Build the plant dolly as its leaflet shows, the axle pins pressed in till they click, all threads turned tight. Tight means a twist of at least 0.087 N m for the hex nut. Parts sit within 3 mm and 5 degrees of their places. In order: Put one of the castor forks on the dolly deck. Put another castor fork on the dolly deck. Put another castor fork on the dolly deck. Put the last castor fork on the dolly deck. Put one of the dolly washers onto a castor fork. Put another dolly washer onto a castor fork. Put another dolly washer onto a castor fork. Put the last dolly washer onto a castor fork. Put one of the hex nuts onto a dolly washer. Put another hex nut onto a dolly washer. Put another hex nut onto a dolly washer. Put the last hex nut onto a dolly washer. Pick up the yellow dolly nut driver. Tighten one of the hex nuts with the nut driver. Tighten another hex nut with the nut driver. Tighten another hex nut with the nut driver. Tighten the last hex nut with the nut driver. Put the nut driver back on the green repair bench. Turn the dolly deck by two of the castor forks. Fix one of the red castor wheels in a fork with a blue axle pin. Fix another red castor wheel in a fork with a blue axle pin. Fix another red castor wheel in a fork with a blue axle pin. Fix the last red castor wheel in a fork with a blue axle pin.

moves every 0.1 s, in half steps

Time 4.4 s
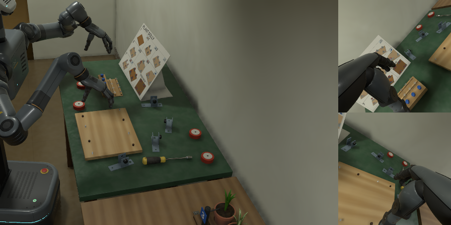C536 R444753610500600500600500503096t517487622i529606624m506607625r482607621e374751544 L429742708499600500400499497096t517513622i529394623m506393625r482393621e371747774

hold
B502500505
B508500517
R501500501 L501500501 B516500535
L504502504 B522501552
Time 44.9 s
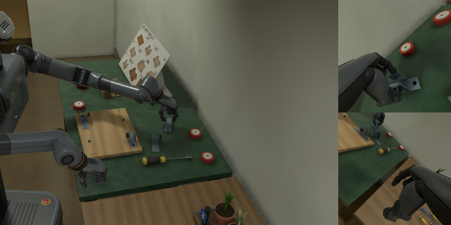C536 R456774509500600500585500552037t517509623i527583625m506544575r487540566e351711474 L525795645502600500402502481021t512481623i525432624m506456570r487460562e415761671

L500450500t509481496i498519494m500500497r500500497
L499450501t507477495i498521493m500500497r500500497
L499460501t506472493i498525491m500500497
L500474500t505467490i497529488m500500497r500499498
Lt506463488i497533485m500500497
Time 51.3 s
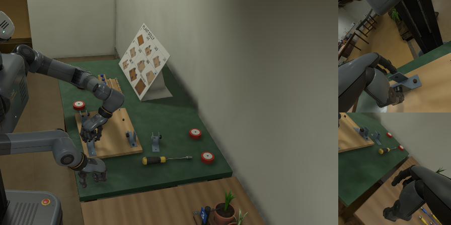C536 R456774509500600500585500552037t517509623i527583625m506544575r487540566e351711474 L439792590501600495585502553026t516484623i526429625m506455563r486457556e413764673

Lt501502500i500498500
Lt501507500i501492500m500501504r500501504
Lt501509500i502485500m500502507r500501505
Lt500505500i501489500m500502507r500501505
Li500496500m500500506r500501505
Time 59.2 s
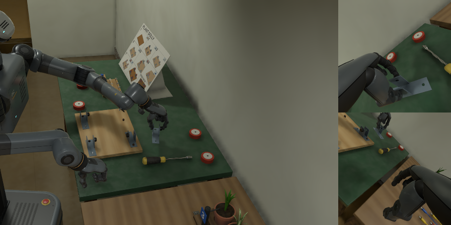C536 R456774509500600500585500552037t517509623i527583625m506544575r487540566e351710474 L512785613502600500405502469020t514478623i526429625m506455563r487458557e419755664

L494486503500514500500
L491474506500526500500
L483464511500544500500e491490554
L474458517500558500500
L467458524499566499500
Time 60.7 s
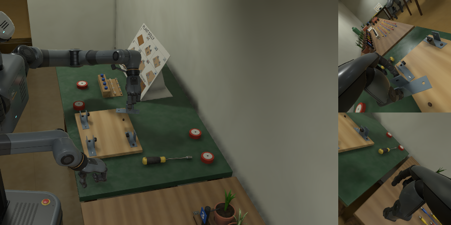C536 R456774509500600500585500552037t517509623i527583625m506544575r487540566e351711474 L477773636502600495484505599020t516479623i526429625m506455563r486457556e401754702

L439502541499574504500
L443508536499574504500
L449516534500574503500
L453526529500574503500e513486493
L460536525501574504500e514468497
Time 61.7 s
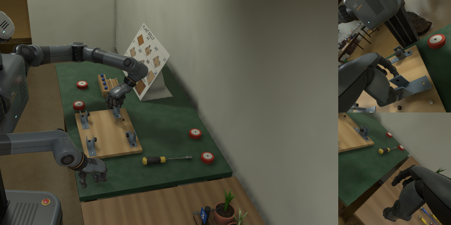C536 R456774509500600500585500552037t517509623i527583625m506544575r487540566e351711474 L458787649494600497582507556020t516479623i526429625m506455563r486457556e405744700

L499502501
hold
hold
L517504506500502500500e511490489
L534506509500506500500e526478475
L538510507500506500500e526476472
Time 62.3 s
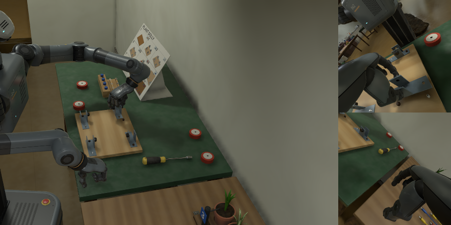C536 R456774509500600500585500552037t517509623i527583625m506544575r487540566e351710474 L461788650493600496584508554020t516479623i526429625m506455563r486457556e408741698

L530510507500506500500e523482475
L517506506e513490485
Le506494494
hold
hold
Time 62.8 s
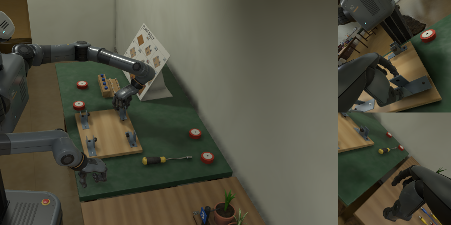C536 R456774509500600500585500552037t517509623i527583625m506544575r487540566e351711474 L466789651493600496585508552020t516479623i526429625m506455563r486457556e411739694

hold
L500502500
L497506500
L497508500
L499506499
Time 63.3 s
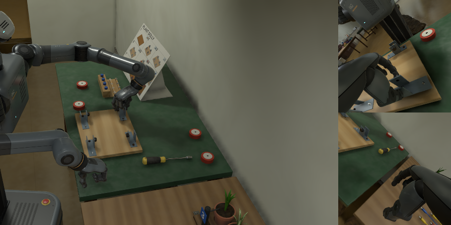C536 R456774509500600500585500552037t517509623i527583625m506544575r487540566e351711474 L466791651493600496585508552020t516479623i526429625m506455563r486457556e411739694

L499506499
L499506499
L499506501
L499504501
hold
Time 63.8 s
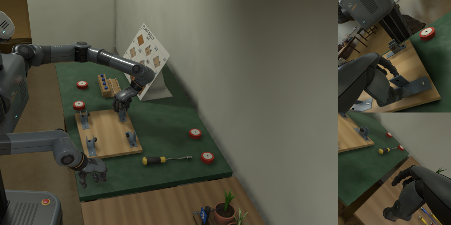C536 R456774509500600500585500552037t517509623i527583625m506544575r487540566e351711474 L466792651493600496585508552020t516479623i526429625m506455563r486457556e411740694

L499502499
L499502499
L499502499
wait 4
Lt510458483
hold
hold
L497504500
hold
L499504501500500500500
hold
hold
L500500500t505477494i498525492
Lt499500500i500501500
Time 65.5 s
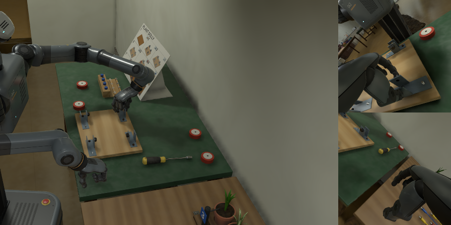C536 R456774509500600500585500552037t517509623i527583625m506544575r487540566e351711474 L466793651494600496586507551021t516479623i526429625m506455563r486457556e411740694

Lt500501500i500499500
Lt500501500i500499500
Lt501501500i500499500
Lt501501500i500498500
Lt501508500i501491500m500501504r500502504
Lt501512500i501488500m500500506r500503506
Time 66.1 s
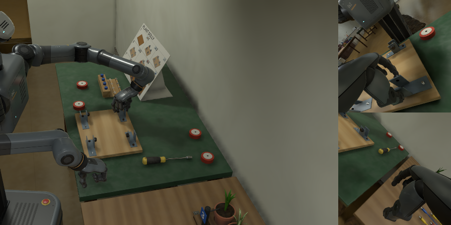C536 R456774509500600500585500552037t517509623i527583625m506544575r487540566e351711474 L466793651493600496585507552029t517484623i526423625m506456564r486458557e411740694

Lt501509500i501493500m500500506r500502507
Lt500503500i500499500m500500506r500501506
Lt500499500m500500505
Lm500500504r500500502
L500492500
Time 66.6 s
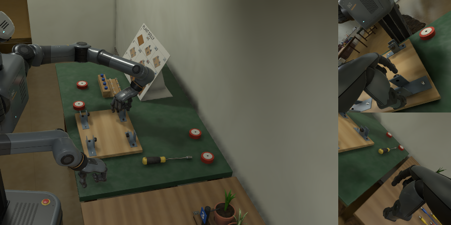C536 R456774509500600500585500552037t517509623i527583625m506544575r487540566e351711474 L466793651493600496585507552039t517492623i527417625m506456573r487460566e411740694

L499482501t500499500r500500501
L497468500e501470504
L499454499e503458503
L500450500
L500462500
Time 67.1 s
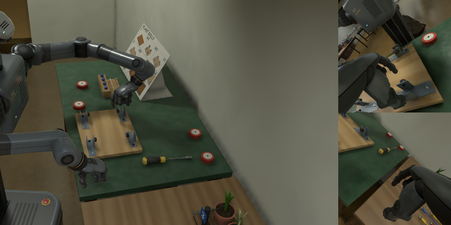C536 R456774509500600500585500552037t517509623i527583625m506544575r487540566e351711474 L465784651494600497585507551038t517491623i527417625m506456574r487460567e411734695

L501476501m500500501
hold
hold
hold
Lt499501500i500499500
Lt500505501i501493501
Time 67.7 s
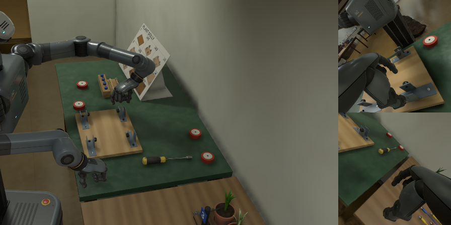C536 R456774509500600500585500552037t517509623i527583625m506544575r487540566e351711474 L466780651493600497585507552038t517491623i527417625m506456575r487460567e411733695

Lt499513501i501485501
Lt500518499i502482499
Lt500516497i501486497
Li501493498
hold
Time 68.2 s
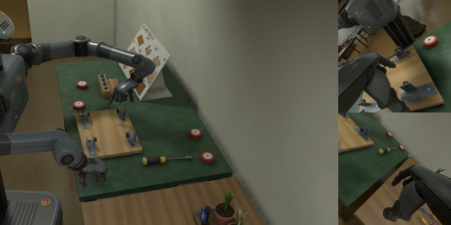C536 R456774509500600500585500552037t517509623i527583625m506544575r487540566e351711474 L466781651493600497585507552070t517512622i529396624m506456575r487460567e411733695

Lt500502500
hold
hold
hold
hold
L494504517500488500500t500495502i499505502
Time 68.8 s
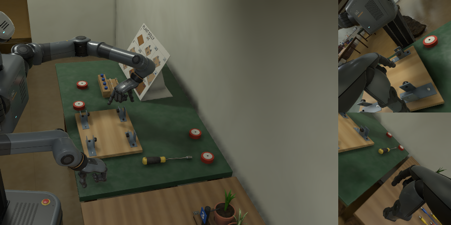C536 R456774509500600500585500552037t517509623i527583625m506544575r487540566e351711474 L466781651493600497585507552072t516513622i529395624m506456575r487460567e411733695

L490510538501472499500t500489502i499511501
L485518562500456497500t500489502i499511501
L481522580500442497500t500489501i499511498
L477526593501434499500i499511492
L477528596503430497500i499512486e409480567
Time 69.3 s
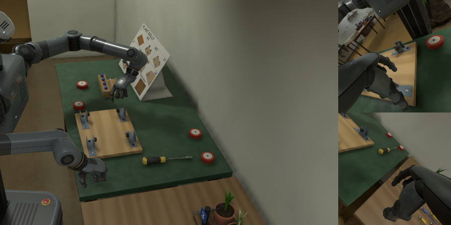C536 R456774509500600500585500552037t517509623i527583625m506544575r487540566e351711474 L462785665496600496561506579051t517500624i527411624m506456575r487460567e396732711

L477528596503428497500i499510486e408470557
L477526596503428497500t500499496i499510492
L477528596503428500500t500494490i499510497
L477528596503430500500t500490485i499511499
L478526589503434500500t500489487i499505500
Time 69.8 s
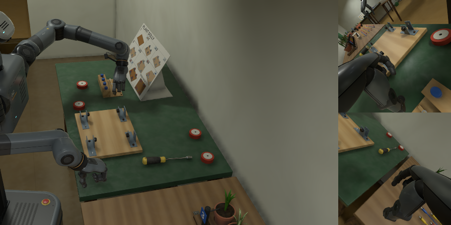C536 R456774509500600500585500552037t517509623i527583625m506544575r487540566e351711474 L456794694500600498491502600030t517490615i526431609m506456575r487460567e372725723

L481522580504440499500t500490492i499504500
L485516559503454500500t500490497
L490512541501470499500t500490499
L494508520500486500500t501498499i500503499m500500499
Lt501492497i499511495m500501497r500500498
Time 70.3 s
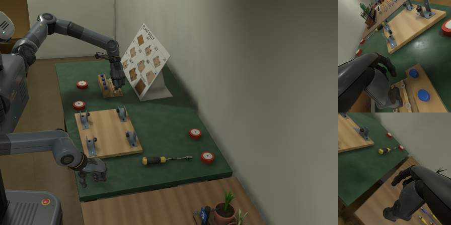C536 R456774509500600500585500552037t517509623i527583625m506544575r487540566e351711474 L452798709500600500455500589014t517476608i526436609m506456575r487460567e362720724

Lt500499500i500499500m500501500r500499500
Lt499498501i500496502m500500501r500500501
L500500500t500500501r500500501
L500514497
L499528496t500499500
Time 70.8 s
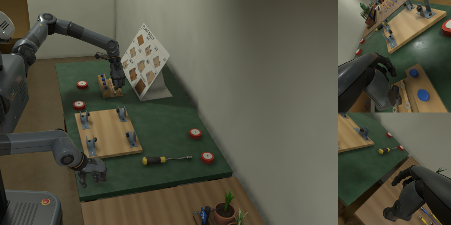C536 R456774509500600500585500552037t517509623i527583625m506544575r487540566e351711474 L453798709500600500455500589010t517473607i526436609m506456575r487460567e362720724

L499534496
L500532497
L499524499
L500514500
L500506500
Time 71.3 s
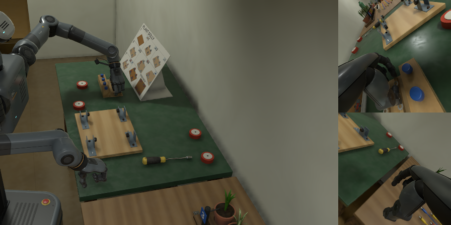C536 R456774509500600500585500552037t517509623i527583625m506544575r487540566e351711474 L452806708500600500455500589010t517472607i526435609m506456575r487460567e364723724

hold
hold
hold
L500502500
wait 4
Lt500496500i499505500
hold
Li499505500
L499502501t500498500i500505500
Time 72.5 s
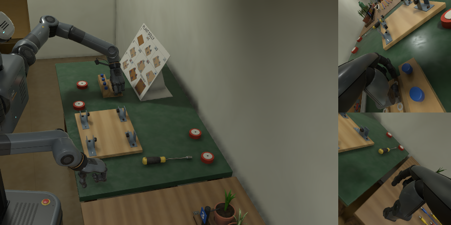C536 R456774509500600500585500552037t517509623i527583625m506544575r487540566e351711474 L452806708500600500455500589005t517469607i525440609m506456575r487460567e364723724

Li500505500
Lt500498500i500505500
L500504500t500497500i500505500
Lt500501500i500501500
L500502500t501498499i500502498m500500499r500500499
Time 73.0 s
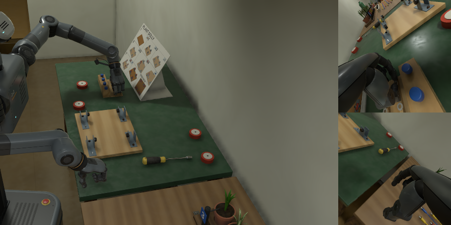C536 R456774509500600500585500552037t517509623i527583625m506544575r487540566e351711474 L452806708500600500455500589000t517468608i525445609m506456575r487460567e364723724

Lt501497498i500503498m500500497r500500497
Lt501495498i500504498
Lm500500497r500500497
Lm500500497r500500497
hold
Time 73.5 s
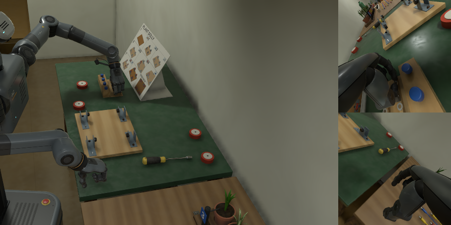C536 R456774509500600500585500552037t517509623i527583625m506544575r487540566e351711474 L452806708500600500455500589000t517467607i525445609m506456571r487460563e364723724

Lm500500497r500500497
L500496500
L500490500m500500497r500499498
L500478500
L500466500
